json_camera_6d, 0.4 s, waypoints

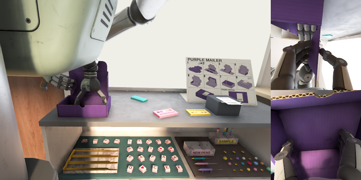R -222 83 734, -4 97 24, -100 -3 -5, 126, tips 0 -74 144, 23 70 147, 0 73 146, -23 76 145. L -320 -34 736, 90 42 15, -4 -25 97, 23, tips 0 18 144, 23 -19 146, 0 -23 146, -23 -28 145. Base. Camera 1029, 4 -96 -28
{"right": {"position": [-0.222, 0.083, 0.734], "rotation": [0.047, 0.239, -0.970, -0.998, -0.027, -0.055], "gripper": 0.126, "thumb": [0.000, -0.074, 0.144], "index": [0.023, 0.070, 0.147], "middle": [0.000, 0.073, 0.146], "ring": [-0.023, 0.076, 0.145]}, "left": {"position": [-0.320, -0.034, 0.736], "rotation": [-0.442, 0.874, 0.204, -0.045, -0.248, 0.968], "gripper": 0.023, "thumb": [0.000, 0.018, 0.144], "index": [0.023, -0.019, 0.146], "middle": [0.000, -0.023, 0.146], "ring": [-0.023, -0.028, 0.145]}, "base": [0.000, 0.000, 0.000]}

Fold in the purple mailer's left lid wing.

{"right": {"position": [-0.220, 0.085, 0.731], "rotation": [0.049, 0.230, -0.972, -0.998, -0.013, -0.053], "gripper": 0.126, "thumb": [0.000, -0.077, 0.143], "index": [0.023, 0.070, 0.147], "middle": [0.000, 0.070, 0.147], "ring": [-0.023, 0.074, 0.146]}, "left": {"position": [-0.379, -0.038, 0.725], "rotation": [-0.526, 0.835, 0.158, -0.068, -0.227, 0.972], "gripper": 0.032, "thumb": [0.000, 0.025, 0.145], "index": [0.023, -0.023, 0.146], "middle": [0.000, -0.024, 0.146], "ring": [-0.023, -0.035, 0.147]}, "base": [0.000, 0.000, 0.000]}
